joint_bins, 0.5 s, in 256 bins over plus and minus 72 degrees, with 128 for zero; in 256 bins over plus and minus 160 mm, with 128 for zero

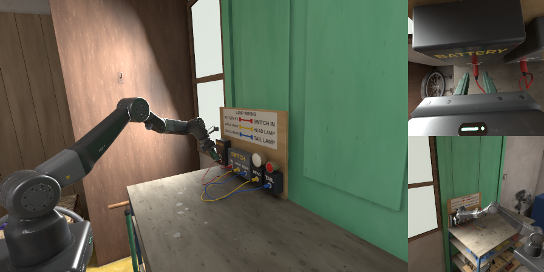R joints -37 70 34 -17 53 39, 781 399 81, 45 5 -89, 10 -99 0, 31. Torso joints 484. Base. Camera 354 -707 450, 31 93 -20, 94 -33 -7

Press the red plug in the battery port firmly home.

123 104 156 125 126 136 164 128 128 128 128
